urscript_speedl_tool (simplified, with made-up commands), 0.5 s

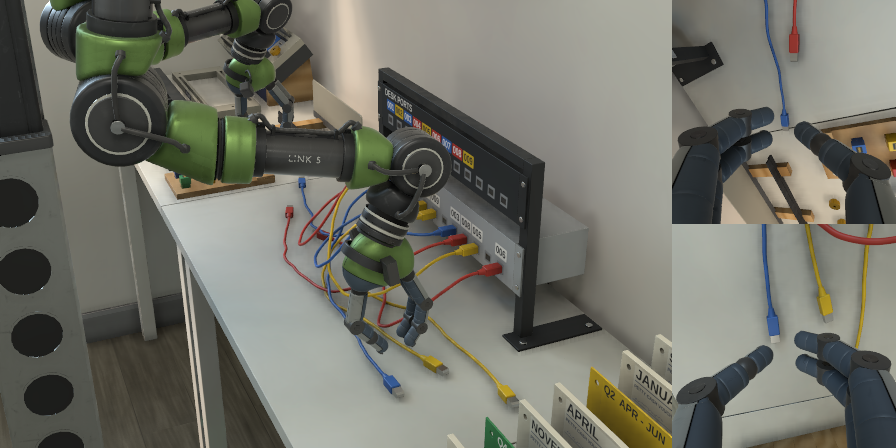R 55 645 1000, 17 99 4, 91 -17 38, 19, tips 0 -18 145, 12 18 146, -12 17 146. L -133 581 1611, 30 95 7, -95 29 12, 18, tips 0 18 145, 12 -17 146, -12 -17 146. Base. Camera 1527, -1 43 90, 100 3 0

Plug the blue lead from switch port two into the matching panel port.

right: speedl(in_tool([0.020, -0.017, 0.096, 0.22, -0.11, -0.02]), a=5)
right: rq_move(210)
right: set_thumb([0.000, 0.000, 0.000])
right: set_index([0.000, 0.000, 0.000])
right: set_middle([0.000, 0.000, 0.000])
left: speedl(in_tool([0.000, -0.001, 0.001, 0.00, 0.00, 0.00]), a=5)
left: rq_move(219)
left: set_thumb([0.000, 0.000, 0.000])
left: set_index([0.000, 0.000, 0.000])
left: set_middle([0.000, 0.000, 0.000])
set_base([0.000, 0.000, 0.000])
